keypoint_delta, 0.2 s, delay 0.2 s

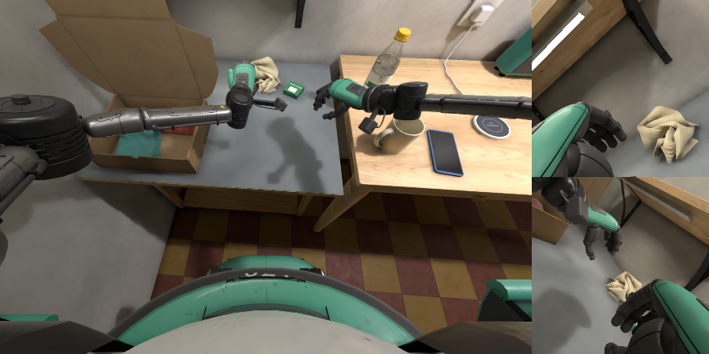R 166 440 442, -28 92 28, -65 -39 65, 20, tips 15 30 125, 21 64 126, 4 64 125, -13 65 121, -28 67 109. L -50 442 555, 0 79 62, 0 62 -79, 44, tips 15 -17 125, 21 -76 125, 4 -76 125, -13 -77 122, -27 -78 110. Base. Head 0 55. Camera 542, 0 89 45, 100 0 0

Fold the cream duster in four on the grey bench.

R500501477503501497498498503t500500500i500500500m500500500r500499500l501500500 L500500500500503496500497503t500500500i500500500m500500500r500500500l500501500 B523500500
